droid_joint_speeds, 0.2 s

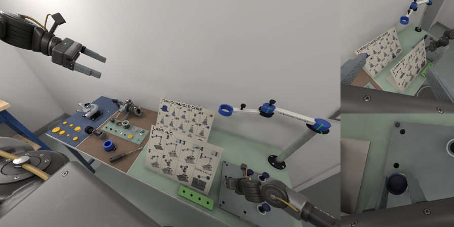R joints 53 29 -94 91 -30 -41 -84, 533 -124 63, 44 24 -87, 47 -88 0, 32. L joints 64 101 -24 107 -69 43 -107, 401 496 645, 58 -60 -55, -75 -65 -9, 110. Torso joints 939. Base. Camera 123 41 822, 65 36 -67, 49 -87 0

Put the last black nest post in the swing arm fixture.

[0.00, 0.00, 0.00, 0.00, 0.00, 0.00, 0.00, 0.51, 0.00, 0.00, 0.00, 0.00, 0.00, 0.00, 0.00, 0.00, 0.000, 0.000, 0.000, 0.00]
